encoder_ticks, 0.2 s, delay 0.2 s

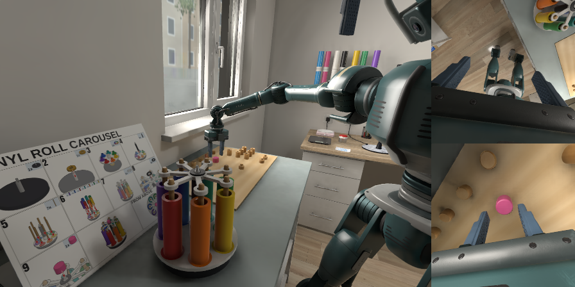R joints 65 85 -87 64 -82 70 -124, 348 -660 54, 0 0 -100, -98 -20 0, 52. L joints 153 21 -121 80 -34 100 -133, 401 114 503, 0 0 -100, 0 -100 0, 110. Torso joints 427. Base. Camera 699 343 426, -31 -91 -29, -95 32 4
2789,3014,1063,2780,1111,2845,642,52,3788,2282,666,2954,1661,3188,539,110,427,0,0,2048

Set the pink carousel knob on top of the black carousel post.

2786,3012,1062,2774,1111,2842,641,52,3788,2281,666,2954,1661,3188,539,110,427,0,0,2048
